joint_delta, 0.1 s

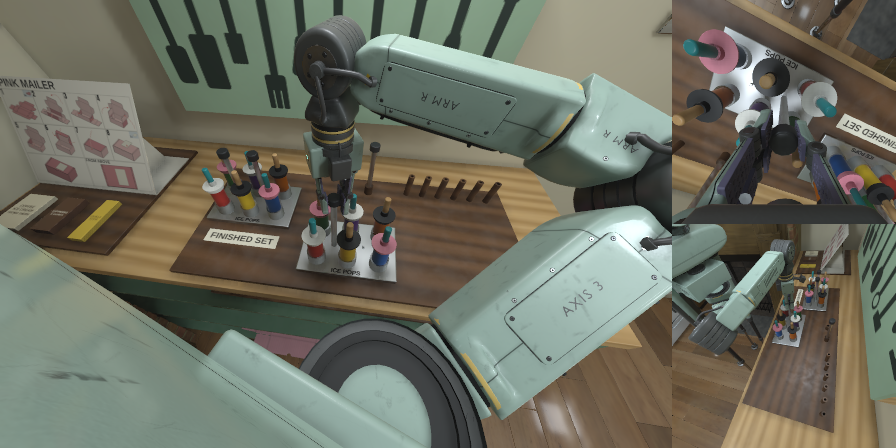R joints 39 113 -63 125 -56 97 51, 503 175 181, 0 0 -100, -68 74 0, 25. Torso joints 612. Base. Head 26 52. Camera 224 33 514, 55 27 -79, 44 -90 0

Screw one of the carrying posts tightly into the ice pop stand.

R503504500499502498781475 B500500500
